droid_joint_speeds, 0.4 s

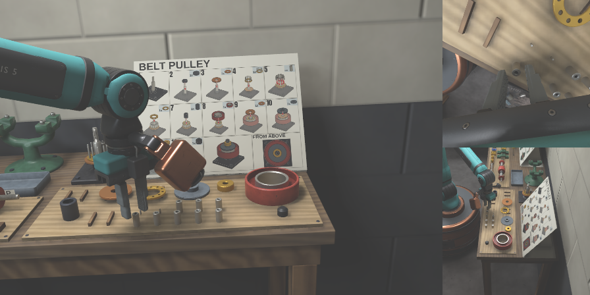R joints 5 -4 116 0 68 88, 587 -43 39, 0 0 -100, 100 -5 0, 27. Camera 195 -633 418, 69 63 -36, 66 -75 -5

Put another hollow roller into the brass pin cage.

[0.00, 0.01, 0.01, 0.00, -0.01, 0.00, 0.75]
